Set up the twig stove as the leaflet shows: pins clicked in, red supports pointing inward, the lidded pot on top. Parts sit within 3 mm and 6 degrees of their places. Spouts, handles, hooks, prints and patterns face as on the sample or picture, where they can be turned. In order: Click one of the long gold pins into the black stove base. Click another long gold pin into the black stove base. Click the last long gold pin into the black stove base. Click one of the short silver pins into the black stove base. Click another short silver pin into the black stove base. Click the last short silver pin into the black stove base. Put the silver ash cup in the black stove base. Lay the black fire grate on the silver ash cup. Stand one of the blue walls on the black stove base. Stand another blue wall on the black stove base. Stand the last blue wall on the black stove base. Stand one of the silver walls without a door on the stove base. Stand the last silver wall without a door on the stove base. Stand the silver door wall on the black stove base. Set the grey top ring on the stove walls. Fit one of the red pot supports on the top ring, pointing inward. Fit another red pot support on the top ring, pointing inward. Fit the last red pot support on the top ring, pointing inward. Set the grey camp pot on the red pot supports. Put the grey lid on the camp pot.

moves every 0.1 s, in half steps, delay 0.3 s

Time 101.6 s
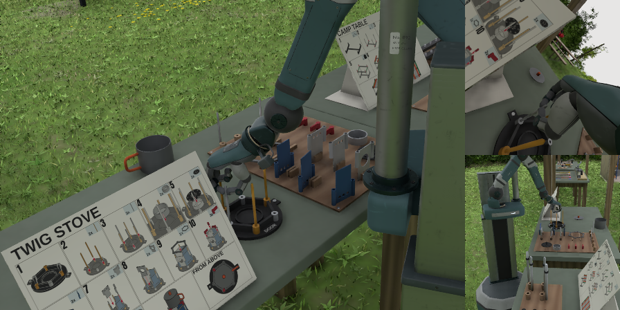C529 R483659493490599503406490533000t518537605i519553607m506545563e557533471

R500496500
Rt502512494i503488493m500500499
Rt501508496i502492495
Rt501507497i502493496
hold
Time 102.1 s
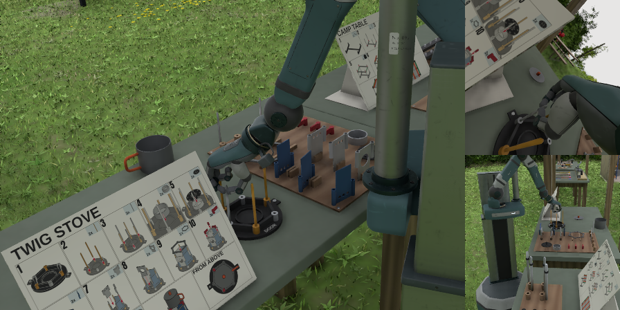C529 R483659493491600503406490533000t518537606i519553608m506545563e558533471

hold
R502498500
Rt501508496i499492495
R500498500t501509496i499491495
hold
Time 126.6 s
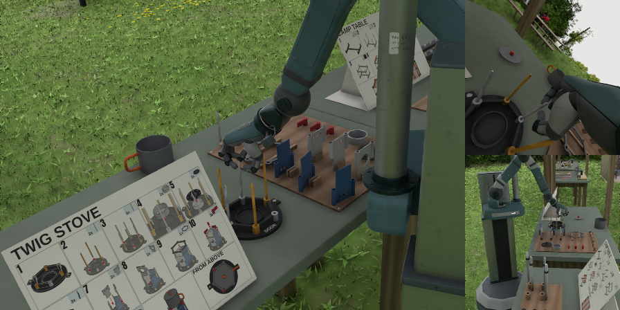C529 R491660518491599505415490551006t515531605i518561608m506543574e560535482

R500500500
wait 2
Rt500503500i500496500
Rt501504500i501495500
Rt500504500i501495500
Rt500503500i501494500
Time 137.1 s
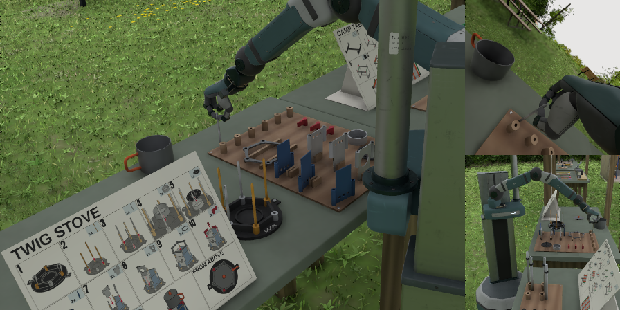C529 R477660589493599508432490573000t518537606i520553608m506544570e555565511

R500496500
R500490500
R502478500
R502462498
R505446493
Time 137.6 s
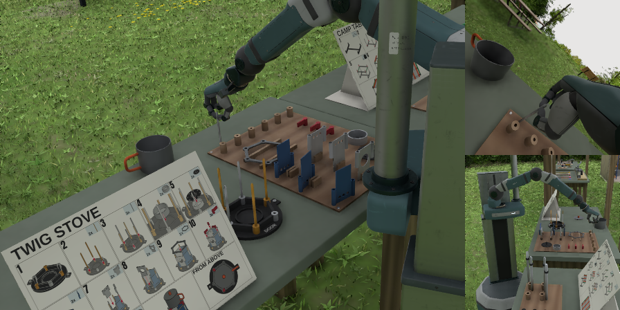C529 R477660589493599508432490573000t518536606i519553608m507544566e555565511

R511436482
R525444459
R541464434500498498500
R550482418500496498500
R553494413
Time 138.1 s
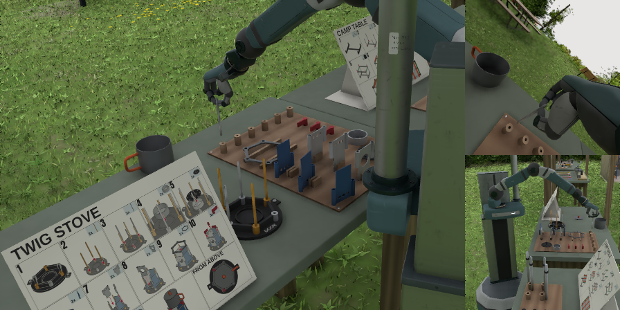C529 R479647586493599508432489573000t518536606i519553608m507544566e557557507

R555500411498496500500
R554504409
R554506409498496498500
R554506409498494498500
R554504409500494498500
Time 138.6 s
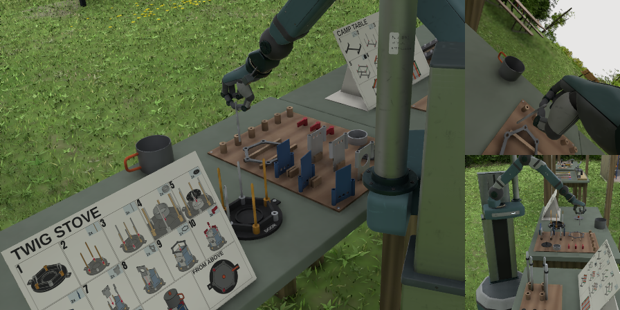C529 R493644563492599507430489571000t518536606i519553608m507544566e566538495

R555504411498494498500
R552506409498494498500
R548506408498492500500
R539506403498490500500
R524508400498486500500
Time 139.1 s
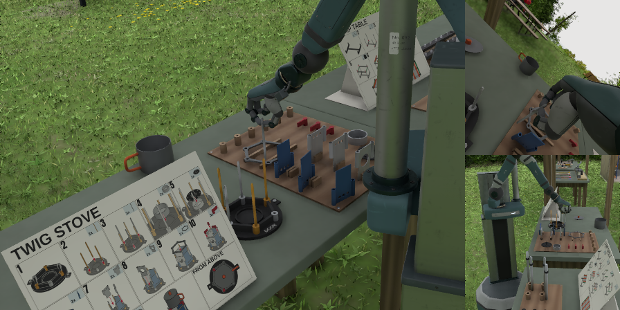C529 R508645539492599507427490567000t518536606i519553608m507544566e575527483

R502512402498482500500
R477514407498478498500
R463514421498480498500
R459510442498484500500
R466508461498488500500
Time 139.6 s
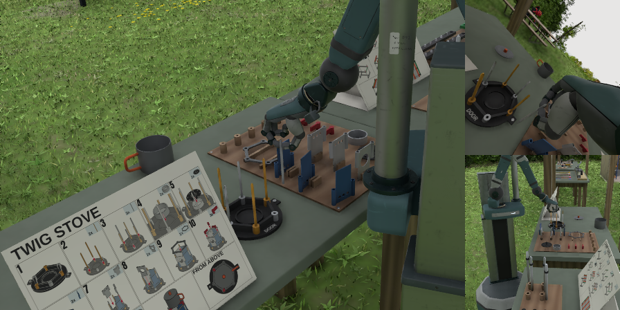C529 R515647513491599505419490557000t518536606i519553608m507544566e581521473

R478504478
R490500488
R497500494
hold
hold
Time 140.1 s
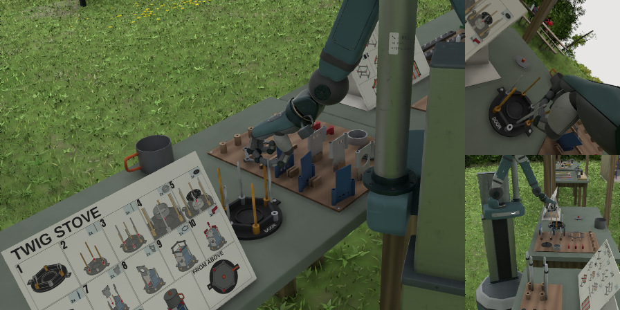C529 R507649502491600503413491548000t518536606i519553608m507544566e576522470

hold
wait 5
R503502495502498502500
R507506493502496502500
R508516490502496500500
R507524493502496500500
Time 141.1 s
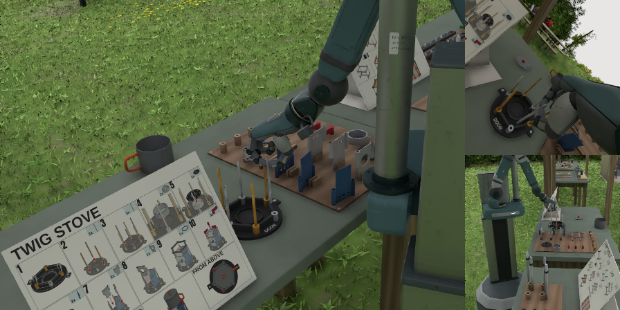C529 R507649501491600503413490548000t518536606i519553608m507544566e576522470

R503526495
R502522498
R502516500
R500508500
hold
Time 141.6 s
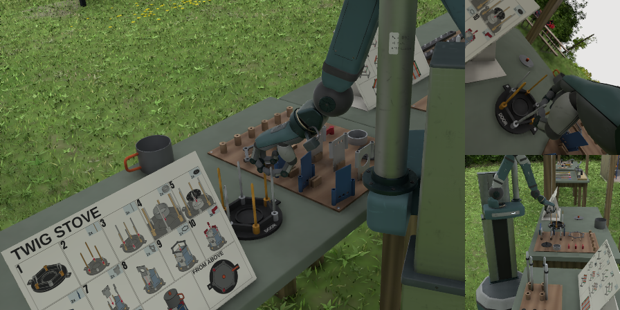C529 R508655500490599505411489545000t518536606i519553608m507544566e572524471

R500500500
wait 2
R500502500
R500504500
R500506500
R500508500
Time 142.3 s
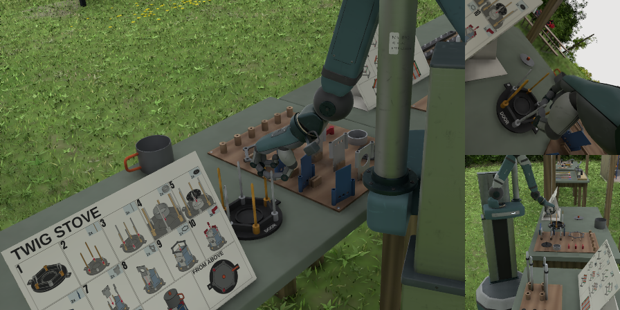C529 R508656500490599505411489545000t518536606i519553608m507544566e570525472

R502506500
R502504500
R500502500
hold
R500500500t501503499m500501500
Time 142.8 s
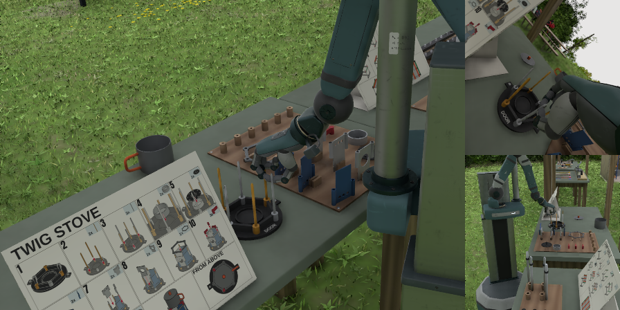C529 R508658500490599505411489545000t518536606i519553608m507544566e569526473

hold
Rt502504499i501496498
R500502500t502510496i502491495m500500501
R500506500t502515492i503486491m499500500
R500512500t502516490i503485489m500500499
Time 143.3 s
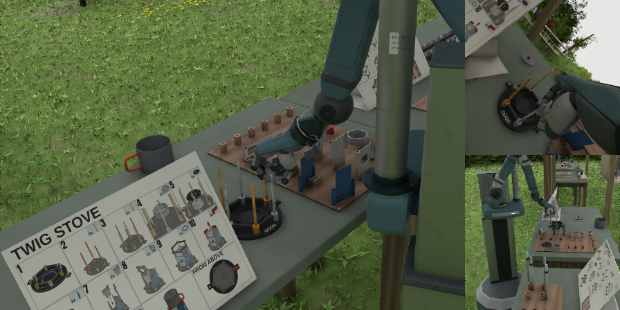C529 R508658500490599505411489545000t518536606i519553608m507544565e568527473

R500516500t502517490m500500498
R502516500500500500500i503484489m500501498
R502518500
R502518500m500500499
hold
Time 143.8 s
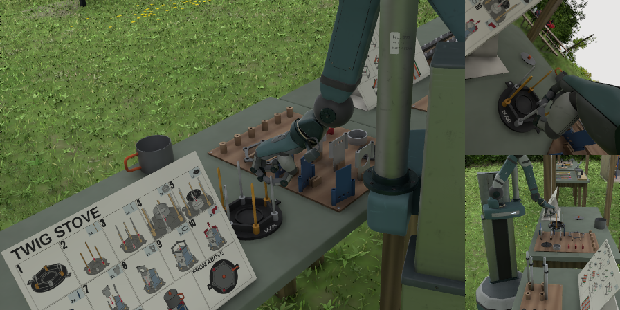C529 R508660500490599505412489545000t518537606i519553607m506544564e567528474

hold
R500514500
R500510500
R500504500
R500500500
R500496500
R500494500
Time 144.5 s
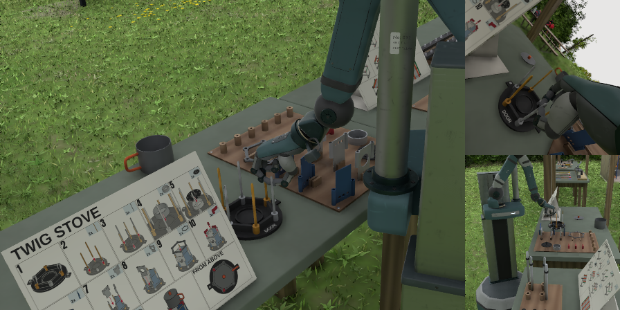C529 R508660500490599505412489545000t518537606i520553608m506545563e567528474

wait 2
R500498500t501513492i502487491
R500500500t500505497i500495497
Rt500499500i500501500
Rt500497500i500503500
Rt501494501i500505500
Rt500492501i499510499m500499505
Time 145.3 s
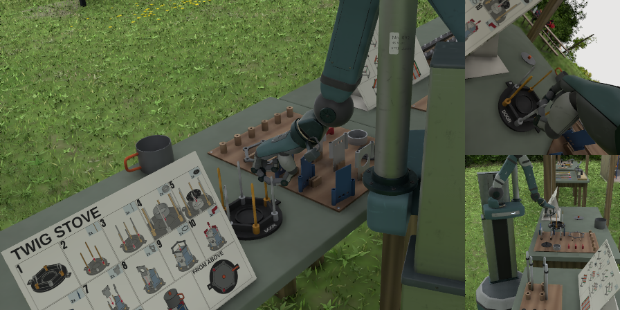C529 R508660500490599505411489545000t518537607i519553609m506545563e567527474

Rt500495500i499507499m500498507
Rt499500499m500498507
Rm500500506
R500494500i500499500m500501504
R500486500t500501500m500501503
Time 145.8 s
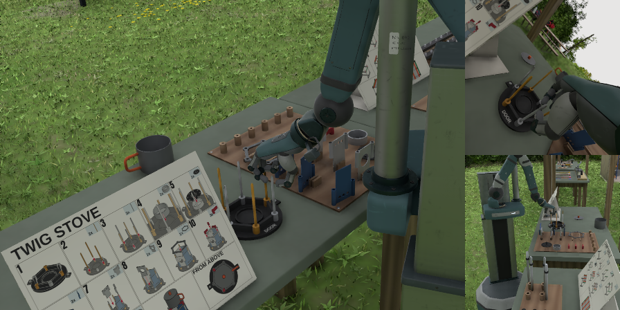C529 R508660500490599505411489545008t518529607i518562608m506543568e567527474

R502470500
R503456506
R511450526500508498500
R520454551497514496500
R526468577497520496500
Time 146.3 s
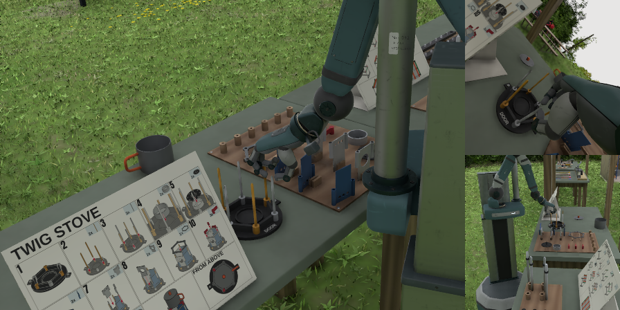C529 R508655500490599505412489545006t517532606i518562608m506543574e570525472

R533484592497524496500
R536496599497526494500
R537500603497524494500
R539504603497524494500
R541504602497524494500
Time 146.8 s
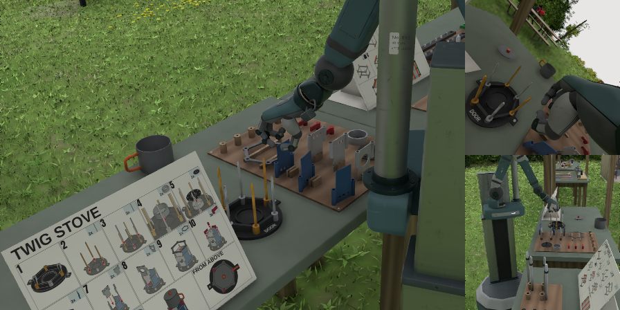C529 R515646517494600504420493560006t517532607i518562608m506543574e581521472

R541504602497522494500
R539502601497520496500
R534504587497518496500
R529504570497514496500
R521500547500508498500
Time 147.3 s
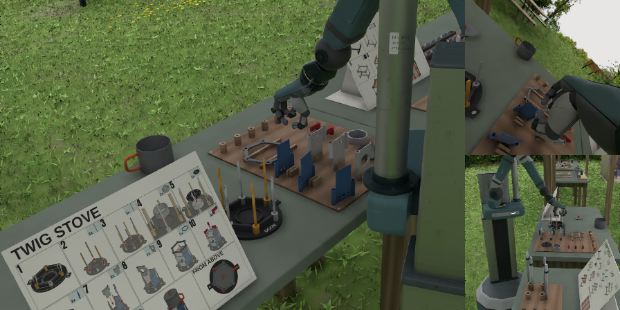C529 R524647544499600500435499576006t517532607i518562608m506543574e581524482

R513500526500504500500
R508500511500502500500
hold
hold
hold
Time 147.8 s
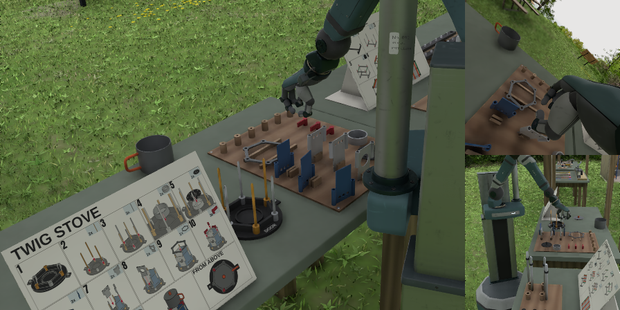C529 R529647557501600498442502582006t517532607i518562608m506543574e582527490

hold
Rt501497504i499505506m500500505
Rt501486514i498518516m499502520
Rt501469518i498533517m498522542
Rt499465513i502536509m498555545
Rt497471504i505526501m498554531
Rt497483498i505511498m500539510
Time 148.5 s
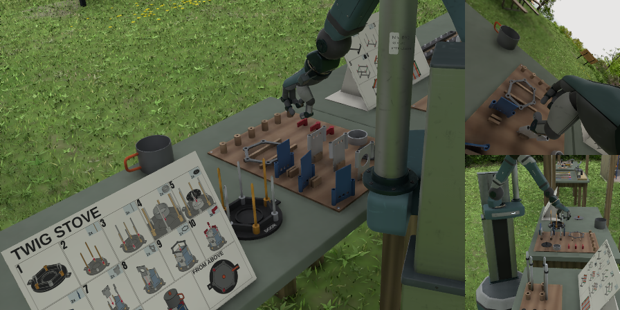C529 R530647557501600499442502582019t518524616i516573620m506543586e582527490

Ri503504499m500520500
hold
hold
hold
B498500498
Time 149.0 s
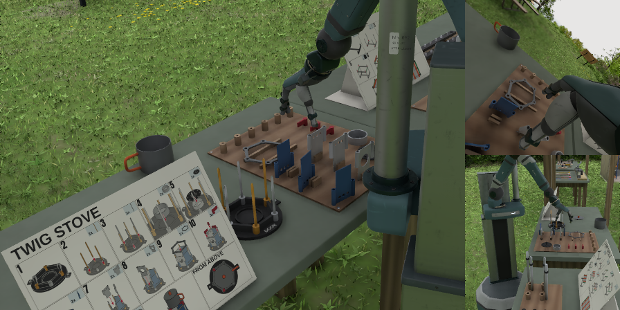C529 R530647557501600499442502582096t515489623i521603625m504603626e582527490

B488500492
B474500483
B459501473
R499498496 B449502466
R502498500 B444502463
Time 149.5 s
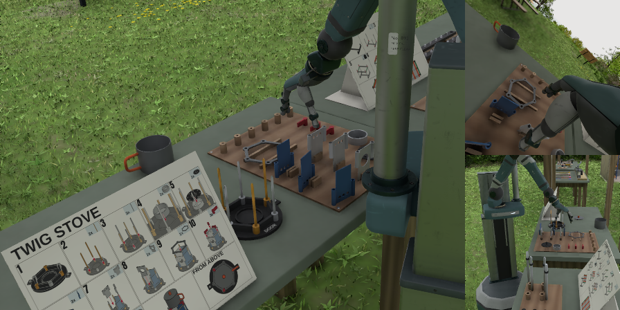C529 R530648556501600498444502582096t515488623i521604625m504607625e581527488

B443502464
B447502466
B456501472
B469501480
B484500489
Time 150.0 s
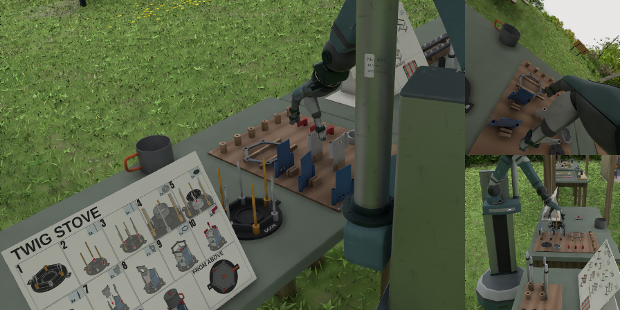C529 R533647538501600499455502589096t515488623i521604625m504607625e576527466

R500502502
hold
hold
hold
hold
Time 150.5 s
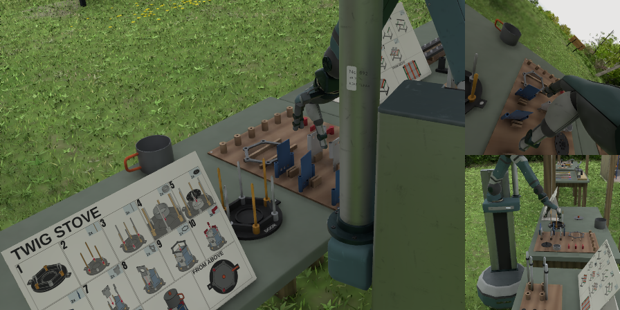C529 R533647531501600498459502591096t515488623i521604625m504607625e571527455

hold
hold
hold
R505500505500502500500t500512502i500493501m500493500
R511502514t500516502i500488501m500488500
R522506531498506500500t500514501i500490500m500488500
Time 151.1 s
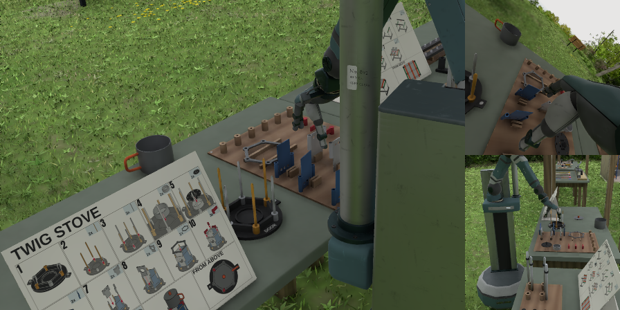C529 R533647531501600498459502591096t515488623i521604625m504607625e571527455

R533510549498510498500t500504500i500495499m500489500
R546514565498514498500t500502500i500501499m500495500
R554516575498516498500t500502500m501500500
R559514581498516498500t500509500i500498500m501500500
R562514582498516498500t500501500m500498500
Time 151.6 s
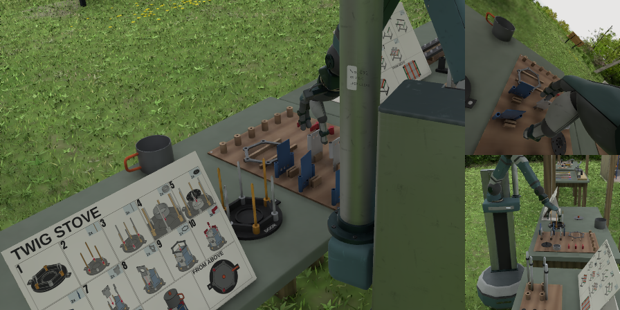C529 R538649538501600497464503593075t515503625i521592626m504594625e572529459

R562516582498516498500t500506500i500496500m500496500
R561518580498514498500t500496500i500499500m499498500
R559520581498514498500
R559524579498512498500
R554532571498510498500
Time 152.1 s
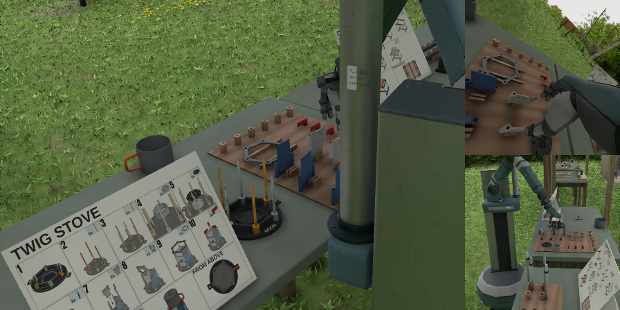C529 R553653559501600494478507597068t515507625i521590626m504590625e576539472

R546540561498510500500
R532544543
R518540523502502500500
R510528508
R504514501
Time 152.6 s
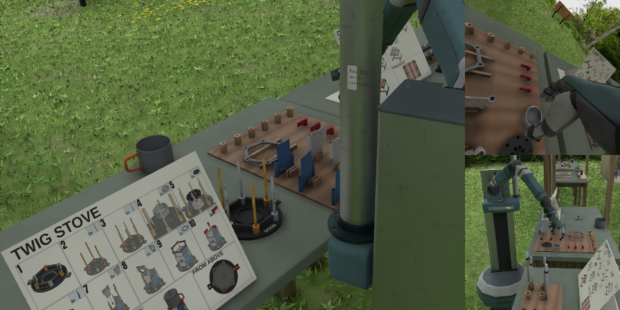C529 R567661579501599490489510599071t515504625i521590626m504589625e581554485

R502506500
hold
hold
hold
hold
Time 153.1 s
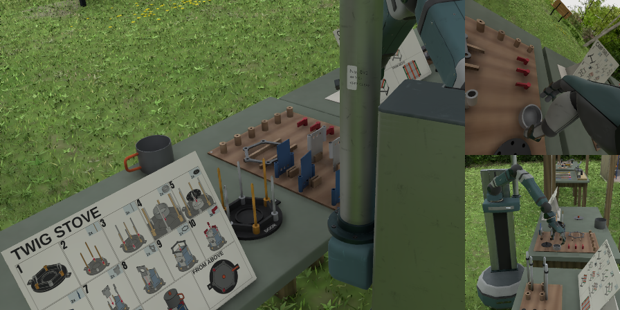C529 R569668582501600490490510599071t515504625i521590626m504589625e582559489

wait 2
R502504500t500504500i500497500m500496500
R504512499500502500500
R506524499i500497500
R506532497t500499500i500501500m500499500
R506536497t500507500i500496500m500497500
R504532499t500501500i500498500m500499500
R502520500t500508500i500496500m500497500
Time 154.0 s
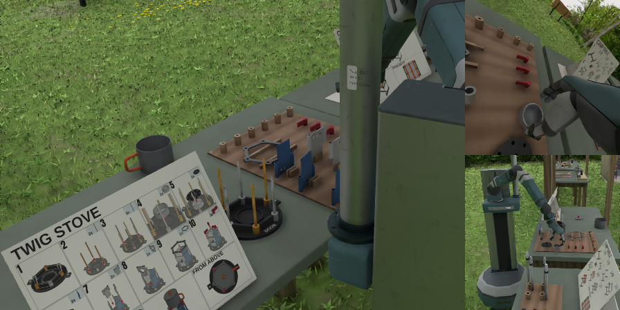C529 R570671582501600490491510599064t515507625i521587626m504586625e583562490

R502512500t500498500i500500499m500501500
R500504500
Ri500501500
hold
hold
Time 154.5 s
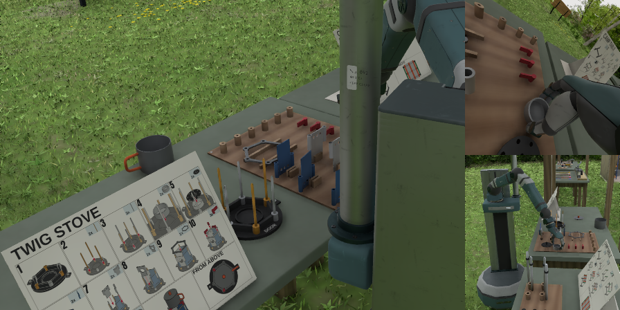C529 R571677582501600490491510599057t515512625i521584626m504584625e583565492

Rt500504500i500495500m500495500
hold
Rm500495500
Rt500504500i500495500m500495500
Ri500495500m500495500
Rt500499500i500495500m500495500
Rt500503500i500498500m500499500
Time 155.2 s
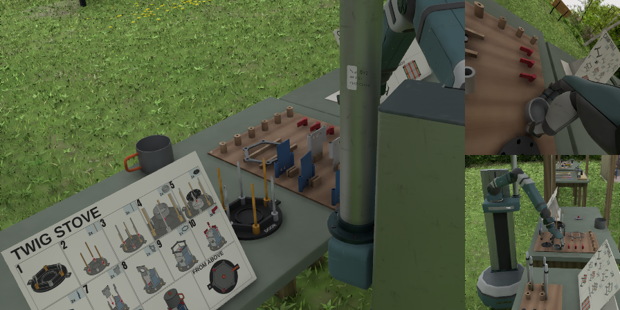C529 R571678582501600490491510599053t515512625i521581625m504580625e583565492

Rt500512498i500495499m500498499
Rt501521497i500491499m500497499
Rt501521496i500489498m500495498
Rt501521497i499486498m501491498
R500494500i499485498
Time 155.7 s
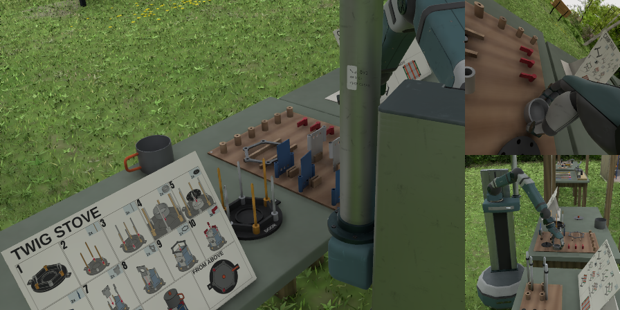C529 R571678582501600490491510599049t515513624i521578625m504578625e583565492

R500484500
R500466498
R499448496
R490432488
R478422478498496500500
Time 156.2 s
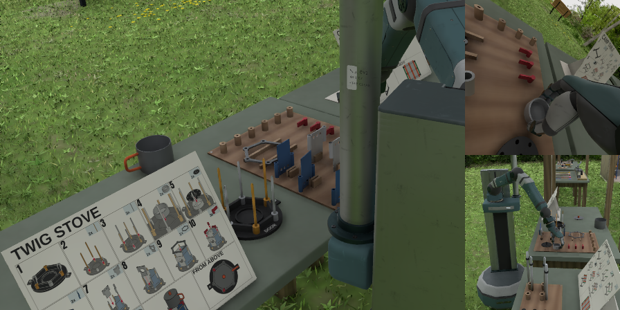C529 R571674582501600491491509599048t515514624i521577626m504577625e583563491

R460428459498492500500
R445438443500490500500
R435454433500486500500
R430466427500484500500
R427476426498484500500
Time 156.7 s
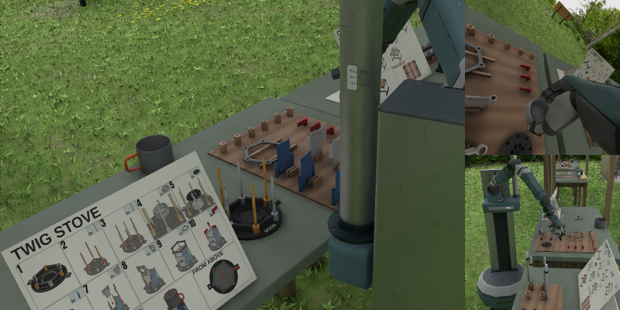C529 R564657575501600490487510599048t515514624i521577626m504577625e581551483

R425478426498484500500t502521496
R423478425498482500500
R423478425498482500500
R423480425498482500500
R423480425500482500500
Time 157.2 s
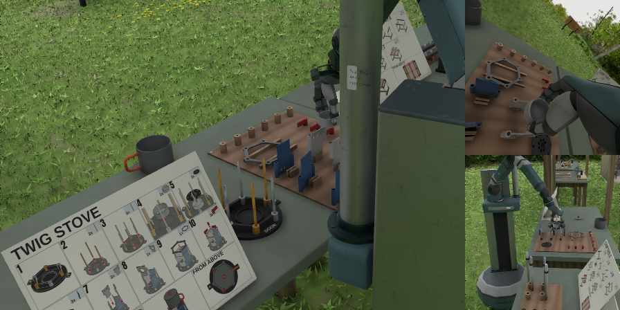C529 R546649555503600491472509596048t515514624i521577626m504577625e575537470

R423478425500480500500
R423478425498480500500
R423478425498480500500
R423478425500478500500
R425480422500478500500
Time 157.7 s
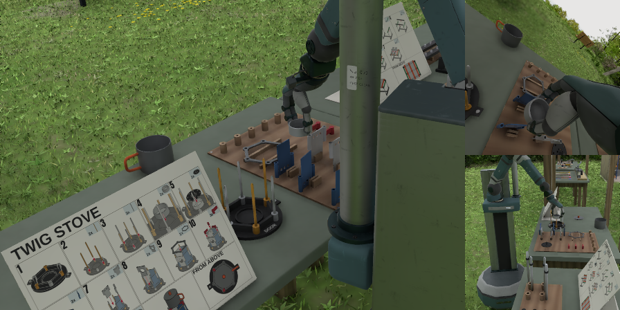C529 R526643535505600492455509589048t515514624i521577626m504577625e569529458

R423480423498478500500
R423484423498478500500
R425494426500478500500
R437518436500482500500
R453546452500488500500
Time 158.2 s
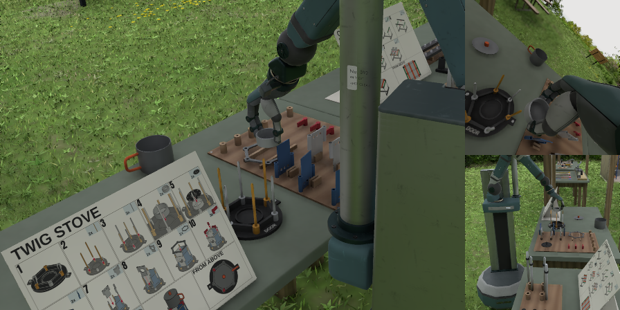C529 R504637513507599493437510577048t515514624i521577626m504577625e564524445

R471574473500494500500
R488592490500498500500
R497598496
R500594498
R500578498
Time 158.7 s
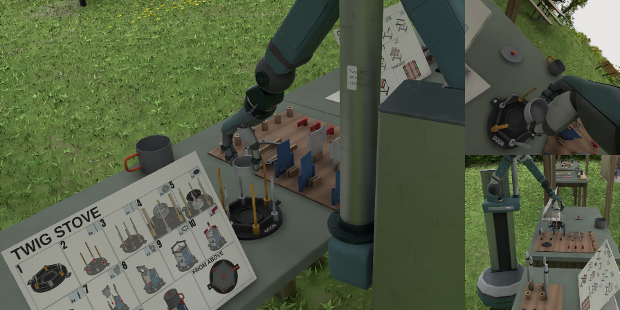C529 R494649503508599493429510569048t515514624i521577626m504577625e557527446

R500556500
R500534500
R500516500
R502506500t503521496m500492498
hold
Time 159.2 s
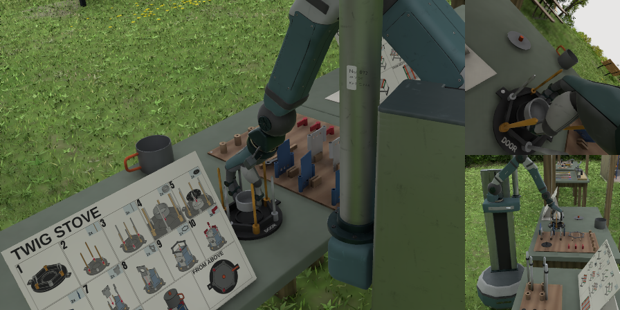C529 R494670503508599493429510569048t515514624i521577626m504577625e547539456

hold
hold
hold
hold
Rt500521497i500486497
